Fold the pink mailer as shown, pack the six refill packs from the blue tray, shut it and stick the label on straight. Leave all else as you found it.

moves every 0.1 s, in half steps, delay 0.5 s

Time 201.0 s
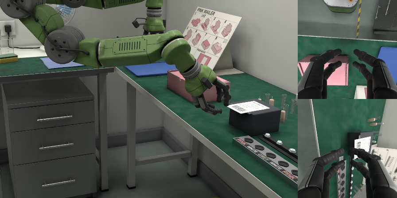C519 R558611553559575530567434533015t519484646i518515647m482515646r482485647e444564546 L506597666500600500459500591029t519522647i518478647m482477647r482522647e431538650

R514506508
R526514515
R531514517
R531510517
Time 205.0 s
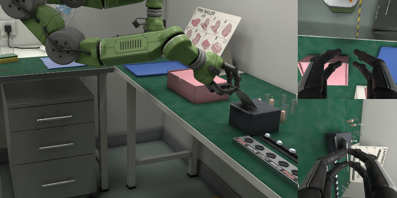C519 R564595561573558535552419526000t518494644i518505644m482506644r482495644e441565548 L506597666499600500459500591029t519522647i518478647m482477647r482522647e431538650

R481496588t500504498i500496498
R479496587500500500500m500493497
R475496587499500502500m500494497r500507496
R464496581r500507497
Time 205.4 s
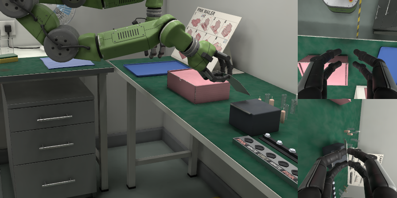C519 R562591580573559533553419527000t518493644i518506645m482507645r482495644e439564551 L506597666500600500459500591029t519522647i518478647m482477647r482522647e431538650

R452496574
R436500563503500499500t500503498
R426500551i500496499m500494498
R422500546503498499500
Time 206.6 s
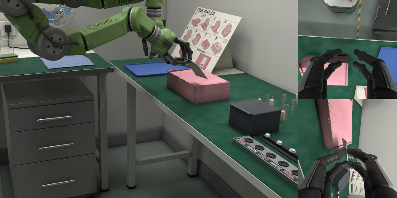C519 R530591623573559534553419526000t518493644i518506645m482507645r482495644e426564551 L506597666500600500459500591029t519522647i518478647m482477647r482522647e431538650

R483500509
hold
hold
hold
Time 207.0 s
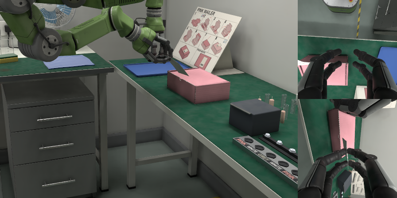C519 R514591633574558535552418525000t518493644i518506645m482507645r482495644e423564548 L506597666500600500459500591029t519522647i518478647m482477647r482522647e431538650

hold
hold
R497498498
hold
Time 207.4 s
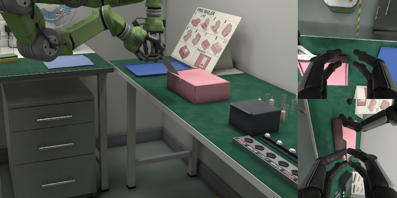C519 R510591635574558535552418525000t518493644i518506645m482507645r482495644e423564548 L506597666500600500459500591029t519522647i518478647m482477647r482522647e431538650

R498498499
R500498500501500498500
hold
B502500500
B510500501
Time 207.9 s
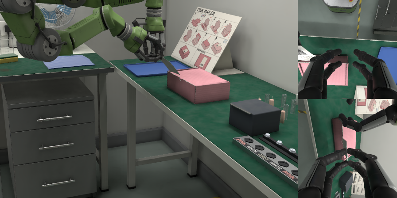C519 R510591635574558535552418525000t518493644i518506645m482507645r482495644e423564548 L506597666500600500459500591029t519522647i518478647m482477647r482522647e431538650

B521499503
R503502502 B532499504
B541498505
B548498505
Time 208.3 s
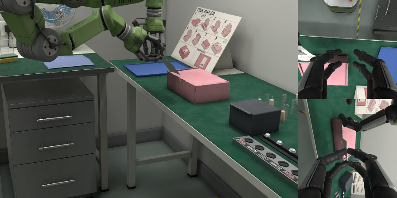C519 R510591635574557535552418525000t518493644i518506645m482507645r482495644e423564548 L506597666500600500459500591029t519522647i518478647m482477647r482522647e431538650

B552498506
B553498506
B551498506
B548498506
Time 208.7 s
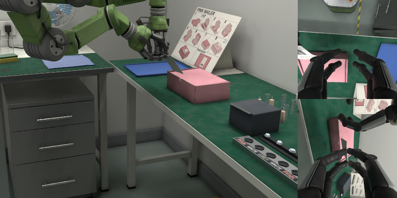C519 R518590639574557536551418525000t518493644i518506645m482507645r482495644e435565553 L514596670500600500458500591029t519522647i518478647m482477647r482522647e442538655

B542499505
B534499504
B524499503
B513499502
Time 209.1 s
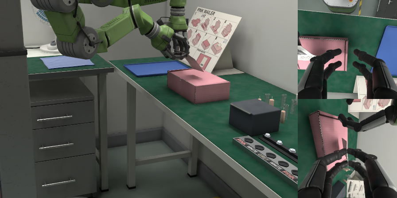C519 R539591649573557537551418526000t518493644i518506645m482507645r482495644e457564561 L534597680499600500457500590029t519522647i518478647m482477647r482522647e461538664

hold
hold
hold
hold
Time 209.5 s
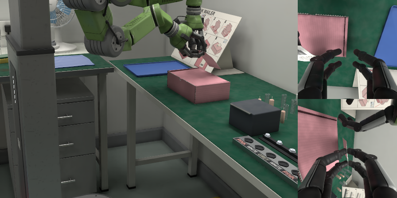C519 R554591657572557538551418527000t518493644i518506645m482507645r482495644e471564567 L549597688499600500455500590029t519522647i518478647m482477647r482522647e474538670

hold
hold
hold
hold
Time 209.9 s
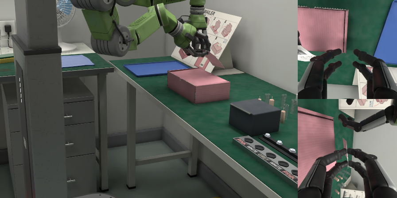C519 R555591658573557538550418527000t518493644i518506645m482507645r482495644e472564567 L549597689500600500455500589029t519522647i518478647m482477647r482522647e475538670

hold
R489504484500502500500
R482510468500506500500
R477514460500506500500
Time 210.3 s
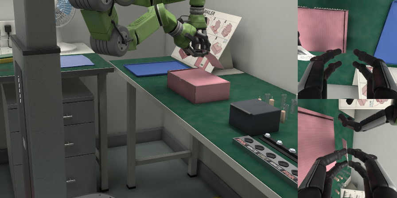C519 R556591658572557538551418527000t518493644i518506645m482507645r482495644e472564568 L550597689499600500455500589029t519522647i518478647m482477647r482522647e475538670

R477512465500506500500
R486506477
hold
R498498499i499498499
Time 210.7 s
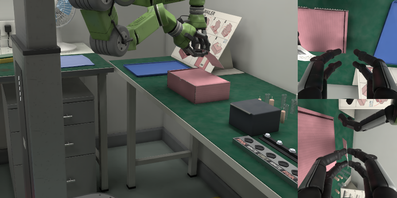C519 R554592656573557537551418526000t518493644i518506645m482507645r482495644e470564565 L550597689500600500455500589029t519522647i518478647m482477647r482522647e475538670

Ri499498499
R497502501m499494498
R492510498i499497499m499494498
R485518493i499497499
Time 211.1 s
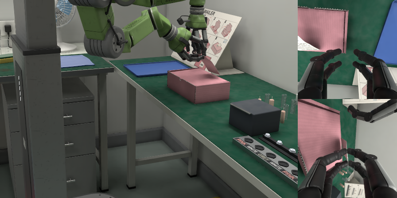C519 R551594650574557535552418525000t518493644i518506645m482507645r482495644e468564560 L550597689500600500455500589029t519522647i518478647m482477647r482522647e475538670

R482524491i499497499m499494497r499507496
R482524491i499497499m499494497r499507496
R484524492i499497499m499494497r499507496
R482524491i499497499m499494498r499507497
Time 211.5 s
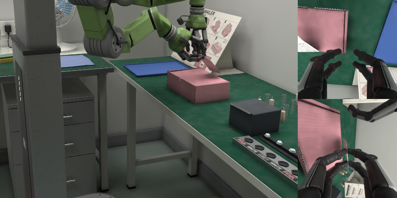C519 R550594650574557535552418525000t518493644i518506645m482507645r482495645e468564560 L550597689500600500455500589029t519522647i518478647m482477647r482522647e475538670

R482524491i499497499m499494498r499507497
R484524492i499497499m499494498r499507497
R485524493i499497499m499494498r499507497
R485524493i499497499m499494498
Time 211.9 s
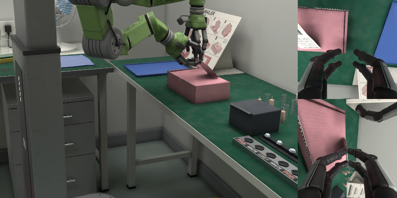C519 R547599649574557535552418525000t518493644i518506645m482507645r482495644e467565557 L550597689500600500455500589029t519522647i518478647m482477647r482522647e475538670

R487526494i499497499m499494498
R490526494i499497499m499494497
R493514496i499497499m499494497r499508496
R496504500i499497499m499494497r499508496
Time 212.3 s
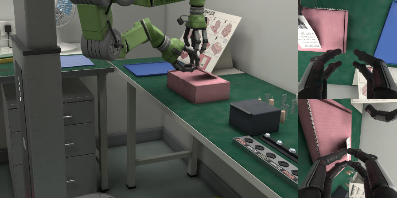C519 R544605647574557535552418525000t518493644i518506645m482507645r482495644e467565554 L550597689500600500455500589029t519522647i518478647m482477647r482522647e475538670

Ri499497499m499494498r499508496
Ri499497499m499494498r499507496
Ri499497499m499494498 L499504497
Ri499497499m499494497r499507496 L503524476501502498500
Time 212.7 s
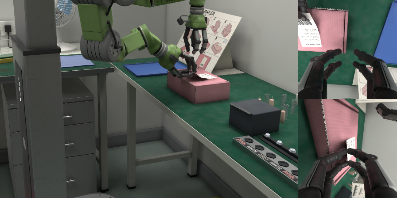C519 R542610646574557535552418525000t518493644i518506645m482507645r482495645e466566553 L550597689500600500455500589029t519522647i518478647m482477647r482522647e475538670

R498500499i499497499m499494498r499507497 L509548451502504497500
Ri499497499m499494498r499508497 L510560441502506497500
Ri499497499m499494498r499508497 L513558445502506497500
Ri499497499m499494497r499507496 L508544465
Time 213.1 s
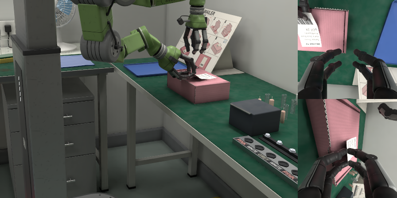C519 R542610646574557535552418525000t518493644i518506645m482507645r482495644e466566553 L550597689500600500455500589029t519522647i518478647m482477647r482522647e476538670

Ri499497499m499494497r499507496 L501528487499500497500
Ri499497499m499494497r499507496 L498520499
R500496500i499497499m499494498r499507497 L497518501
R502486501i499497499m499494498r499507497 L497512501
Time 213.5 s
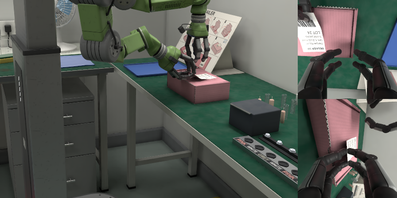C519 R541610646574557535552418525000t518493644i518506645m482507645r482495644e466566553 L552607679501600501458500591029t519522647i518478647m482477647r482522647e476543666

R507476504i499497499m499494498r499507497
R511472505i499497499m499494497r499508496
R513472506i499497499m499494497r499508496
R513474506i499497499m499494497r499508496 L496512500
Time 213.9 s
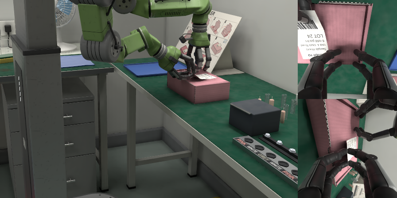C519 R541610646574557535552418525000t518493644i518506645m482507645r482495644e466566553 L553613676502600501459500591029t519522647i518478647m482478646r482522646e475545665

R514474508i499497499m499494498r499507497
R515474509i499497499m499494498r499507497
R515474509i499497499m499494498r499507497
R516474508i499497499m499493497r499507497 Li500499501m500499501
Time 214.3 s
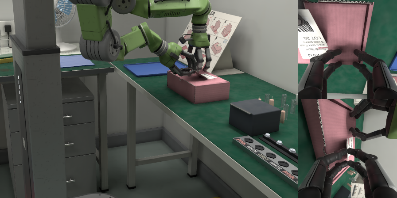C519 R543606647574557535552418525000t518493644i518506645m482507645r482495644e466565554 L553613676503600501459500591029t519523647i518478646m482478646r482523646e476545665

R515476507i499497499m499493497r499507496
R510482506i499497499m499493497r499507496 Lm500498501
R507486504i499497499m499494497r499507496
R503490502i499497499m499494497r499507497
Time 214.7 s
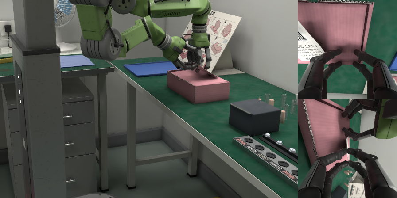C519 R546600648574557535552418525000t518493644i518506645m482508645r482495644e467565557 L553613676503600501459500591029t519523647i518478646m482478646r482523646e475545665

R503490502i499497499m499494498r499507497
R504490500i499497499m499494498r499507497 Li500498501
R504490500i499497499m499494498r499507497
R502494501i499497499m499493497r499507497
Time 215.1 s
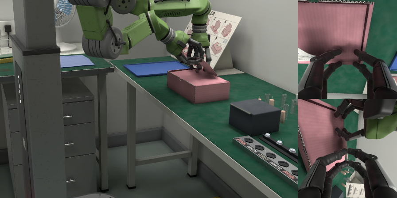C519 R549596649574557535552418525000t518493644i518506645m482508645r482495644e468564559 L553613676503600501459500591029t519523647i518478646m482478646r482523646e475545665

Ri499497499m499494497r499507497 Lm500497501
Ri499497499m499494497r499507497
Ri499497499m499494498r499507497
Ri499497499m499494498r499507497 Lr500499501
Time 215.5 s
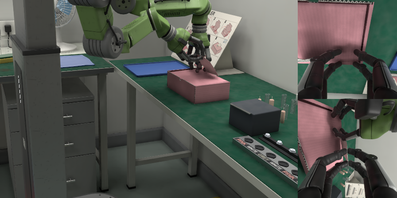C519 R550594650574557535552418525000t518493644i518506645m482508645r482495644e468564560 L553613676503600501459500591029t519523647i518478646m482478646r482523646e475545665

Ri499497499m499493498r499507497
R502500501i499497499m499493497r499507497
Ri499497499m499493497r499507497 Li500498501m500497501r500500501
Ri499497499m499494497r499507496
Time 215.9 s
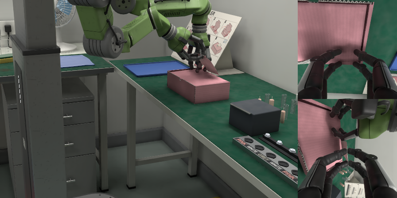C519 R550593650574557535552418525000t518493644i518506645m482508645r482495644e468564560 L553613676503600501459500591029t519523647i518478646m482478646r482523646e475545665

Ri499497499m499494497r499507496
Ri499497499m499494497r499507496
Ri499497499m499494497r499507497 Li500497501
R499500502i499497499m499494497r499507497 L495500501
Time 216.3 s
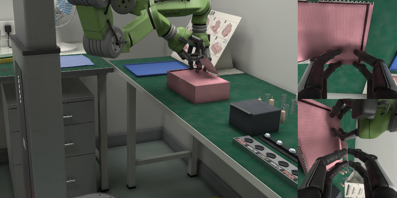C519 R550593650574557535552418525000t518493644i518506645m482508645r482495644e468564560 L553613676503600501459500591029t519523647i518478647m482478647r482522647e475545665

R498502503500504500500i499497499m499494498r499507497 L494478506m500496501
R498502503500506500500i499497499m499494498r499507497 L493458515
R496500502501506498500i499497499m499493498r499507497 L493448526499500502500i500501500m500501500
R495500501501506498500i499497499m499493497r499507497 L489454533i500502499m500503499r500500499
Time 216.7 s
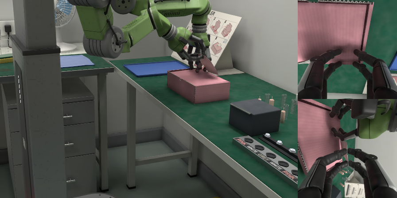C519 R550593650574557535552418525000t518493644i518506645m482508645r482495644e468564560 L553613676503600501459500591029t519523647i518478647m482478647r482522647e475545665

R495500501500506500500i499497499m499493497r499507497 L489456538498502503500
R496506500i499497499m499494497r499507497 L489468529
R494516499500502500500i499497499m499494497r499507497 L495484516501500503500
R489524495i499497499m499494497r499507497
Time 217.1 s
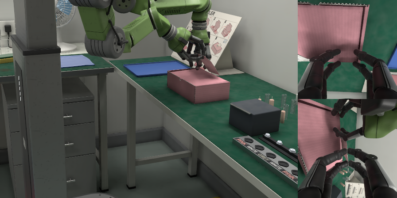C519 R551594651575557533552418523000t518493644i518506645m482508645r482495644e469565561 L553608679502600501459500591031t519523647i518475647m482474647r482523647e475543666

R483524494i499497499m499493497r499507497
R481524493i499497499m499493497r499507497
R482524491i499497499m499493497r499507497
R482524491i499497499m499493497r499507497 L498498499
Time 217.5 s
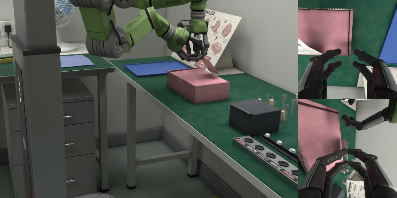C519 R550595651576557530553418521000t518493644i518506645m482508645r482495644e469565562 L551600685501600500459501591029t519523647i518477647m482477647r482522647e475540669

R483524494i499497499m499493497r499507497
R484524492i499497499m499493497r499507497
R485524493i499497499m499493497r499507497
R487526494i499497499m499493497r499507497
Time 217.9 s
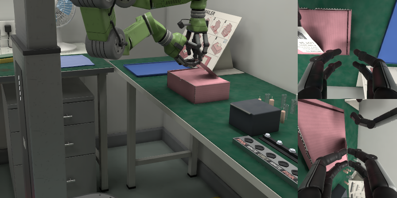C519 R547600650576557530553418521000t518493644i518506645m482508645r482495644e469565559 L551600685500600500459500591029t519523647i518477647m482477647r482522647e475540669

R489526495i499497499m499493497r499507497
R490520496i499497499m499493497r499507497
R494510499i499497499m499493497r499507497
Ri499497498m499493497r499507496
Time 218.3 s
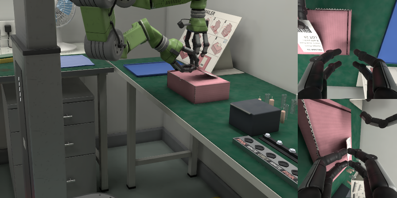C519 R543605648576557530553418521000t518493644i518506645m482508645r482495644e468566557 L551600685500600500459500591029t519523647i518477647m482477647r482522647e475539669

Rt501503499i499497498m499493497r499507496
Ri499497499m499493497r499507497
Ri499496499m499493497r499507497
Ri499496499m499493497r499507497
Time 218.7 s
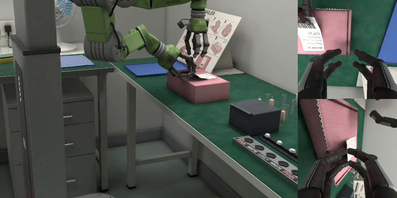C519 R542610648576557530553418521000t518493644i518506645m482508645r482495644e468567556 L551600685500600500459500591029t519523647i518477647m482477647r482522647e475539669

R497498498i499496499m499493498r499507497
Rt500503499i499496499m499493498r499507497
Ri499496499m499494498r499507497
Ri499496498m499494497r499507496
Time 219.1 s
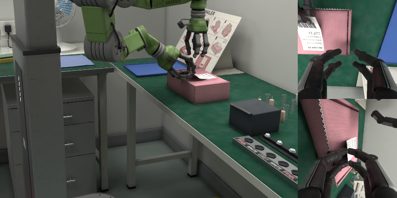C519 R541610648576557530553418521000t519494644i518507645m482508645r482495644e468567556 L551600685500600500459500591029t519523647i518477647m482477647r482522647e475539669

Ri499496498m499494497r499508496
Ri499496498m499494497r499508496 L500500493t500503500i500497500m500497500r500503500
Ri499496498m499494497r499507496 L511504462t500509500i500492500m500492500r500509500
Ri499496498m499494497r499507496 L525508429501500498500i500492500m500491500r500509500
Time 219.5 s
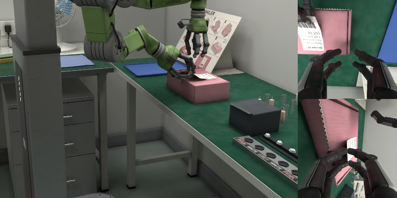C519 R541610647576557530553418521000t519493644i518507645m482507645r482495644e468566556 L551600685500600500459500591029t519523647i518477647m482477647r482522647e475539669

Ri499496499r499507497 L533512412502500497500i500494500
Ri499496499m499494498r499507497 L530518413
Ri499496499m499494498r499507497 L512538430499500497500
Ri499496498m499494497 L494558452
